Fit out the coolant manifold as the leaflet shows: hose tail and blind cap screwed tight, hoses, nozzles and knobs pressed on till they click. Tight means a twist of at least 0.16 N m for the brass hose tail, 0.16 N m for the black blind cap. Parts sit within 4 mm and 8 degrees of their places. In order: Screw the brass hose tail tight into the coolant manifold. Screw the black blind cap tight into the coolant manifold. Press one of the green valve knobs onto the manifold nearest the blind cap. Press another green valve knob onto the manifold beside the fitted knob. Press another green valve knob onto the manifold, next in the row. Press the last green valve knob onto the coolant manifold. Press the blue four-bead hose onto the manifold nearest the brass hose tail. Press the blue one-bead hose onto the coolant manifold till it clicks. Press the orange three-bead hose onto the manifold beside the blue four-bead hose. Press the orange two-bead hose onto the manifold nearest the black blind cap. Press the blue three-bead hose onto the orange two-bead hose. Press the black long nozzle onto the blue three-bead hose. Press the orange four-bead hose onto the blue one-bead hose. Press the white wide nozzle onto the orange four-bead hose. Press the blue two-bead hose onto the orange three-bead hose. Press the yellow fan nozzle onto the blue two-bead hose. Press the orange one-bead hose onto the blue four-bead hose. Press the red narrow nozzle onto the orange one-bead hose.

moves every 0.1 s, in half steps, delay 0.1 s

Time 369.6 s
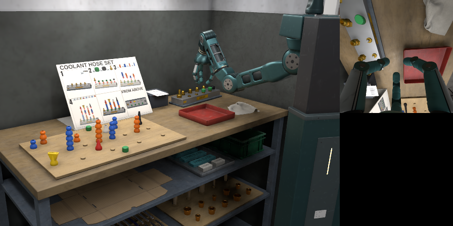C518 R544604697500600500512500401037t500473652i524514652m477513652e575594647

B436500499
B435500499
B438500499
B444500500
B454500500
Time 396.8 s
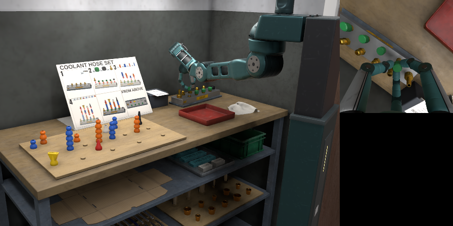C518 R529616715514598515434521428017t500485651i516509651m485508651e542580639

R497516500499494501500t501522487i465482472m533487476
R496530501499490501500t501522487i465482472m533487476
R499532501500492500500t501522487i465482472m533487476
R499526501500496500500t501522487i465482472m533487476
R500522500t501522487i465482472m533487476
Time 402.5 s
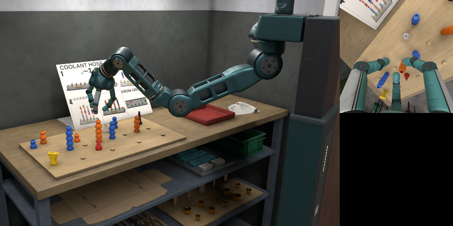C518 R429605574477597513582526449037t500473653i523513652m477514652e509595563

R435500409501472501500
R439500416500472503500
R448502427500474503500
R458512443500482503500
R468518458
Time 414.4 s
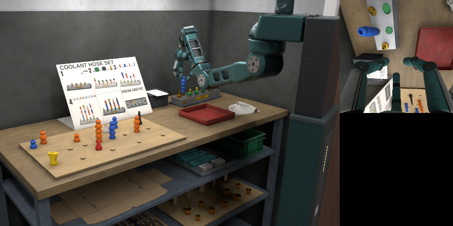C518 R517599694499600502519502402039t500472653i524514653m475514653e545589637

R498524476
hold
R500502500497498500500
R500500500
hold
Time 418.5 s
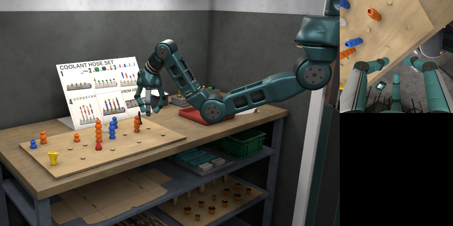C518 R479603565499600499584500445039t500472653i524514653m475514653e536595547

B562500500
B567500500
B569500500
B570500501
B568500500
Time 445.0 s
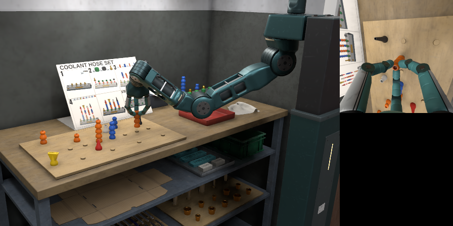C518 R467614597494595532518533407013t500484652i512507652m487507652e529599571

R526434560499508502500i478487485m524485483
R533426569500508500500m524485483
R534420576500510500500m524485483
R534418576500510500500m524485483
R537422578501510503500m524485483
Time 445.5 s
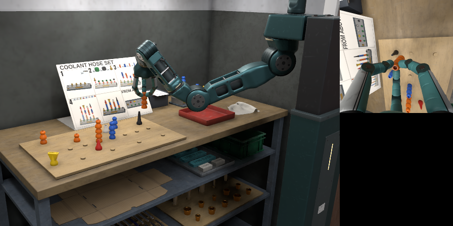C518 R474596613496595532511532406013t500484652i512507652m487507652e526594579

R540428581503510506500m524485483
R542444589503512506500m524484483
R544460598503514504500m523484483
R546476603498516499500m523484483
R548488604497518494500m523484483
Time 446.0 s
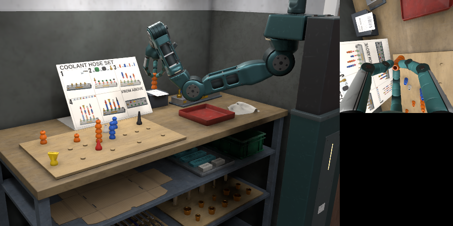C518 R485581636495594534500534406013t500484652i512507652m487507652e524588593

R548498604497518494500m523484483
R547500606498518495500m523484483
R547500606499516497500m523484483
R548500604500516500500m523484483
R549500605500516500500m523484483
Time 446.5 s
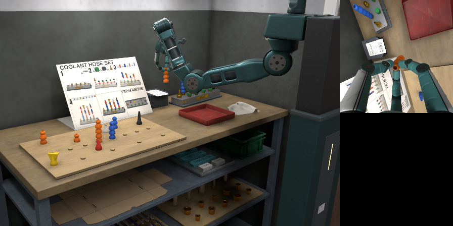C518 R497580663504595531486531406013t500484652i512507652m487507652e527585613

R549498605500516500500m523484483
R548498604502516501500i479487485m523484483
R547500606502516501500t500520488i477486483m525483481
R548502604500516500500m525483481
R549500605500516500500t500523486i474484480m528481478
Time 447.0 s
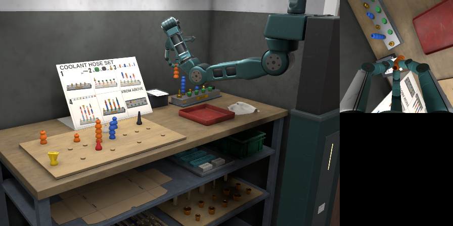C518 R510581691509595530473531409013t500485652i512507652m487507652e535581630

R549498605502516501500t500525484i471483477m530480474
R547498606502516501500t500526484i470482476m532479473
R547498606502516501500m532479473
R545500600502514501500m531479473
R538508585502512501500m531479473
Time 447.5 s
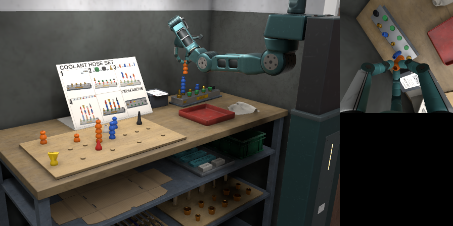C518 R523581718513595528460531414013t500485651i512507652m487507652e544570645

R529516567502512501500m531479473
R524522556502510501500m531479473
R518546542502506501500m531479473
R509580525m531479473
R500590512i471482476m531479474
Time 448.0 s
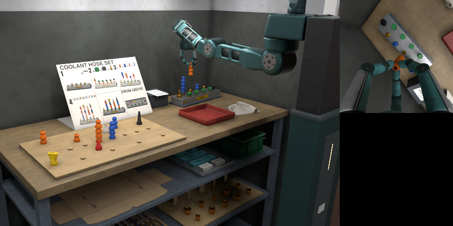C518 R530588733515595526452530418013t500485651i512507652m487507652e551555653

R497572505t499520489i477486484m524482482
R500542500t499518490i479487485m523483483
R501518498i479487485m523483483
Ri479487485m523483483
Ri479487485m523483483
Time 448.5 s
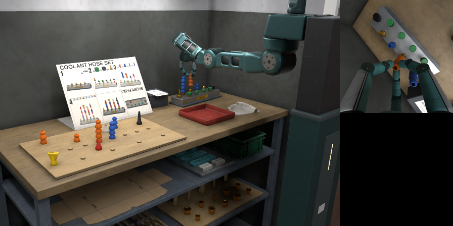C518 R530602734515595527452531418013t500485651i512507652m487507652e552566652

Rt499519490i479487485m523483483
Rt499519490i479487485m523483483
Rt499519490m523483483
Ri479487485m523483483
Rt499519489i479487485m522483483
R501510498499500502500t499519489i479487485m522482483
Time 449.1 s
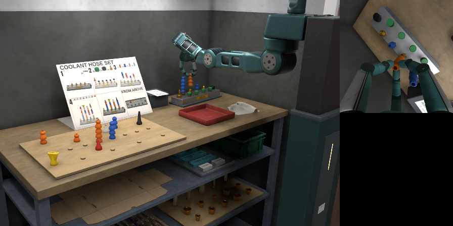C518 R530602734515595527452531418013t500485652i512507652m487507652e552566652

R500526496t499519489i479487485m522482483
R502534496501500503500i479487486m522482483
R501528498501500503500t499519490i479487486m522482483
R500522500t499519490i479487486m522482483
R500520500t499519490i479487486m522482483
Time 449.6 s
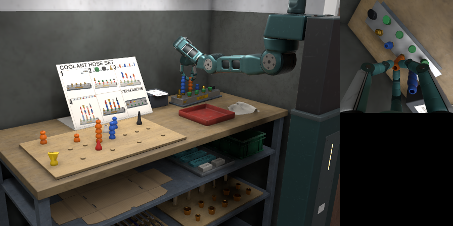C518 R530608733513595527452530418013t500485651i512507652m487507652e552573652

R500516500i479487486m522482483
Rt499520489i478486485m523482482
Rt499523487i475485482m526480479
Rt499525484i472483478m529478475
Rt499524485i473483479m529480476
Rt500511494i487492492m514490491
Rt500499500i500500501m500500501
Rt500499500i501501500m499501500
Rt500499500i502501500m499501500
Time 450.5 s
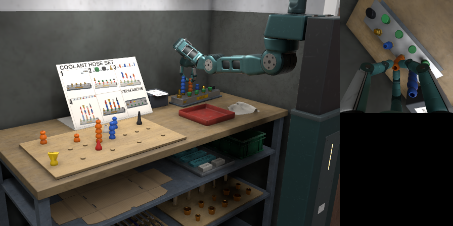C518 R530609733513595527452530418015t500483652i513508652m486508653e553573652

Rt500499500i502501499m498501499
Rt500497500i503502500m497502500
Rt500489500i511506500m490506500
Rt500488500i511506501m489506500
Rt500494500i507504501m493504500
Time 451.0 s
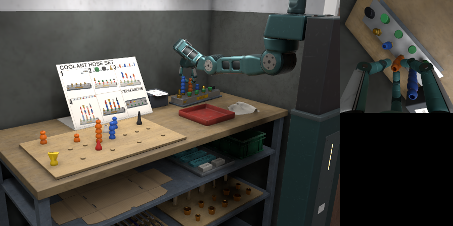C518 R530610733513595527452530418030t500475652i519511652m480511652e553574652

hold
hold
R502474501
R507448499
R528436490494502503500
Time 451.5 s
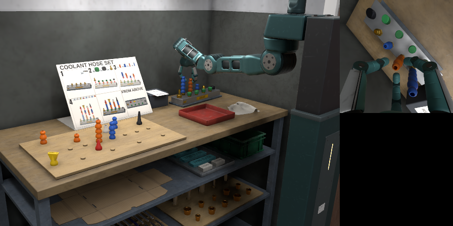C518 R530607734513595527452530418040t500472652i524514653m475514652e553573652

R553446479487502507500
R576466469482504508500
R591488464478504511500
R596498462475504512500
R596502462475504512500
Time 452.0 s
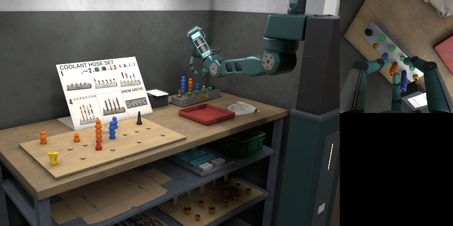C518 R547597727507599514448515416040t500472652i524514653m475514652e560578655

R591510463479504509500
R583522466483504506500
R562530475489502503500
R539530483495502502500
R518520492
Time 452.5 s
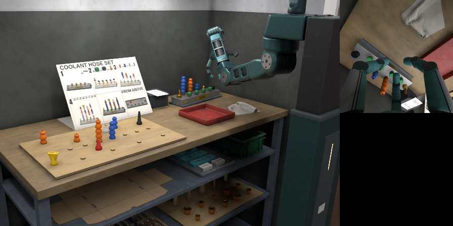C518 R567602718500600501445501416040t500472652i524514653m475514652e574588659

R506508497
hold
hold
B496500502
B485500509
B470499519
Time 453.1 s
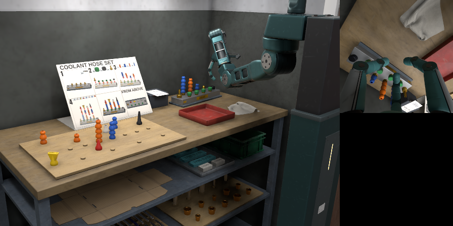C518 R568604717500600500445500417040t500472652i524514653m475514652e575591658

B456499528
R503492490 B445498534
B440498536
B441498536
B447498531
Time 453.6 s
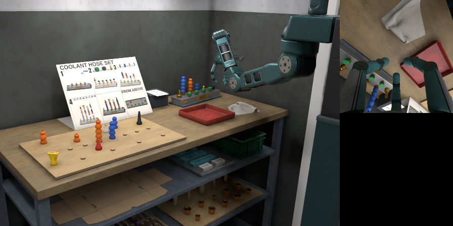C518 R569603695500600500453500412040t500472652i524514653m475514652e582591636

R498504503 B457499526
B471499517
R499502504 B487500507
B498500506
B501500513
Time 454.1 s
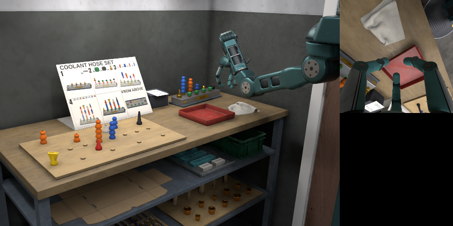C518 R573603676500600500460500408040t500472652i524514653m475514652e590591619

B501500525
R498498496 B500500537
B500500548
R497500497500498500500 B500500557
R497502500 B500500565
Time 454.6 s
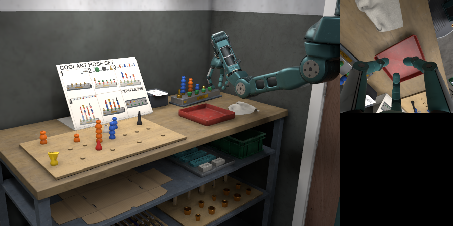C518 R559603669500600500470500405040t500472652i524514653m475514652e582591614

R497502500 B500500571
B500500577
B500500580
B500500583
B500500584
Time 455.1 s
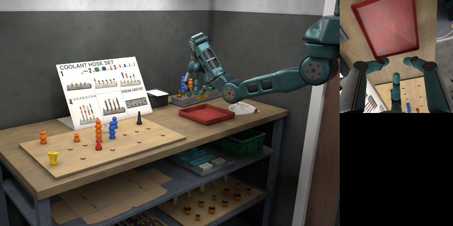C518 R528603642500600500496500400040t500472652i524514653m475514652e565591595

R500500500 B500500583
B500500580
B500500576
B500500571
B500500564
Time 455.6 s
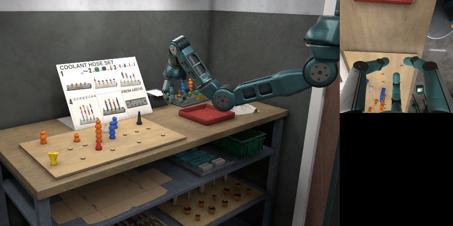C518 R503603603500600500525500403040t500472652i524514653m475514652e552591569

B500500556
R500500502 B500500547
B499500536
B499500525
R502500504 B500500514
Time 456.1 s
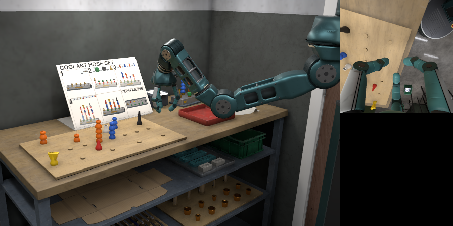C518 R494604575500600500543500410040t500472652i524514653m475514652e548591551

B503500505
R500500504 B509500500
B520500499
B532500499
B543500499
